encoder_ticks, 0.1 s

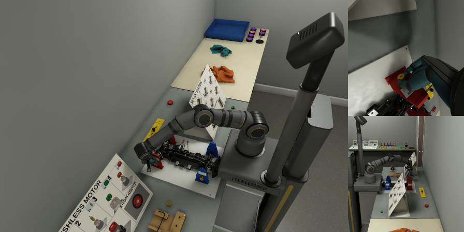R joints -22 65 22 57 134 -73 -144, 506 218 49, -46 -47 -75, 85 0 -53, 5, tips 13 27 104, 14 52 105, 6 36 60. Torso joints 584. Base. Camera 74 822 1066, 32 -66 -68, -92 -39 -6
1794,2785,2302,2693,3575,1214,411,5,13,27,104,14,52,105,6,36,60,584,0,0,2048

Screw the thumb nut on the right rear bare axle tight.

1691,2625,2176,3001,3387,1426,784,0,15,46,96,17,32,96,6,36,57,583,0,0,2048
